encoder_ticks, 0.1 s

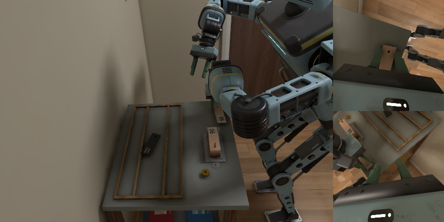R joints 122 54 -93 132 -109 51 31, 461 -96 128, 37 54 -75, 82 -58 -2, 46. L joints 114 25 -95 118 -98 74 1, 393 14 26, -1 -21 -98, -100 5 0, 35. Torso joints 360. Base. Camera 607 932 754, 1 -78 -62, -99 6 -9
3440,2664,986,3555,803,2623,2402,46,3348,2331,969,3389,929,2892,2056,35,360,0,0,2048

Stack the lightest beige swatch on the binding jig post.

3440,2664,986,3554,803,2623,2402,46,3358,2352,982,3407,931,2909,2150,26,360,0,0,2048
